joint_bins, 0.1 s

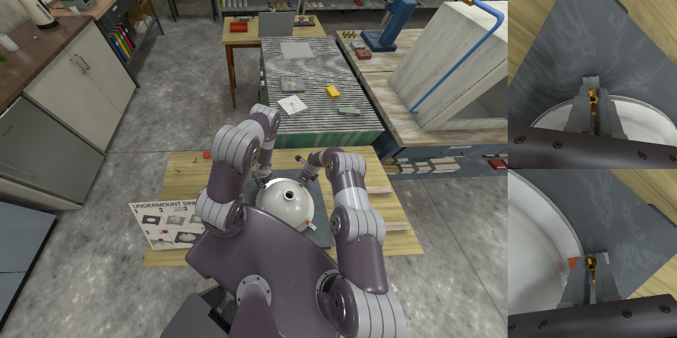R joints -28 83 -3 69 0 31 126, 495 39 79, 0 0 -100, 99 -14 0, 13. L joints 8 42 54 84 -50 0 -72, 352 230 78, -1 0 -100, 91 -42 -1, 13. Torso joints 919. Base. Head 34 60. Camera -2 39 941, 41 28 -87, 56 -83 0

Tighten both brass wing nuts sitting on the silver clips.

128 128 129 127 128 128 166 2 128 128 128 128 108 128 108 1 128 128 128 128 128 128
